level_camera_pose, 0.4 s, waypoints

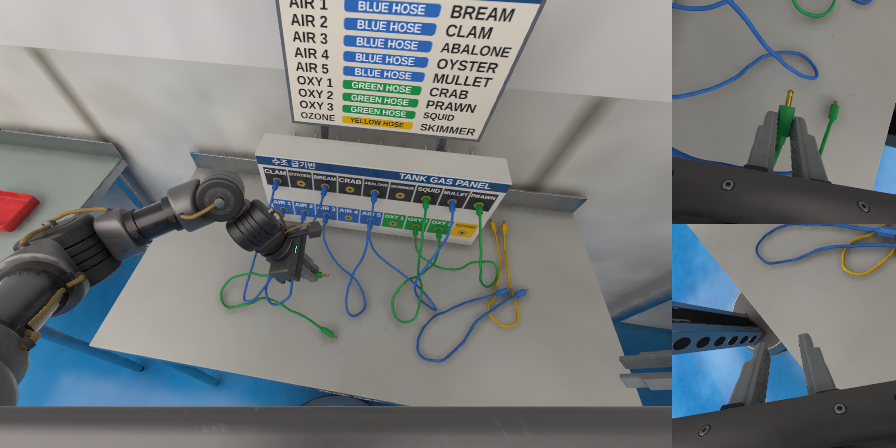R 490 556 97, -53 84 10, 60 29 75, 30. L -54 638 318, 46 89 -1, -8 2 -100, 15. Base. Head 0 54. Camera 790, 0 81 58, 100 0 0
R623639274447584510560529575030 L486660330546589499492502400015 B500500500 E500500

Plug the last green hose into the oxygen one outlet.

R622639274447584510560529575030 L485655330547588500497501400000 E499501
